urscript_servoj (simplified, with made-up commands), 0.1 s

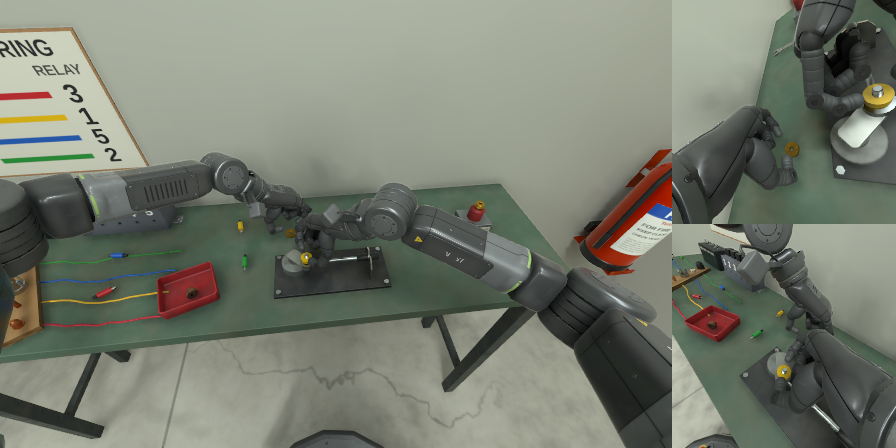R joints 60 24 -67 99 -117 55 -138, 445 78 928, -28 42 -87, 83 56 0, 15, tips 17 26 106, 17 68 107, 6 43 74, -10 40 66, -22 39 60. L joints 88 37 -104 79 102 -38 -20, 566 131 888, -1 0 -100, -58 82 0, 18, tips 17 -24 106, 17 -70 107, 6 -44 74, -10 -40 66, -22 -40 59. Torso joints 313. Head 2 45. Camera 88 3 1405, 69 2 -72, 3 -100 0
right: servoj([1.0416, 0.4183, -1.1759, 1.7279, -2.0333, 0.9642, -2.4082])
right: rq_move(216)
right: set_thumb([0.017, 0.026, 0.106])
right: set_index([0.017, 0.068, 0.107])
right: set_middle([0.006, 0.043, 0.074])
right: set_ring([-0.010, 0.040, 0.066])
right: set_little([-0.022, 0.039, 0.060])
left: servoj([1.5290, 0.6494, -1.8103, 1.3823, 1.7828, -0.6634, -0.3406])
left: rq_move(208)
left: set_thumb([0.017, -0.024, 0.106])
left: set_index([0.017, -0.070, 0.107])
left: set_middle([0.006, -0.044, 0.074])
left: set_ring([-0.010, -0.040, 0.066])
left: set_little([-0.022, -0.040, 0.059])
set_torso([0.313])
set_head([0.0314, 0.7789])

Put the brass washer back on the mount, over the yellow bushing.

right: rq_move(235)
right: set_thumb([0.017, 0.031, 0.106])
right: set_index([0.017, 0.063, 0.107])
right: set_little([-0.021, 0.039, 0.060])
left: servoj([1.5047, 0.6445, -1.8127, 1.3724, 1.7680, -0.6399, -0.3409])
left: rq_move(204)
left: set_thumb([0.017, -0.023, 0.106])
left: set_index([0.017, -0.071, 0.107])
left: set_little([-0.021, -0.040, 0.059])
set_head([0.0297, 0.7781])
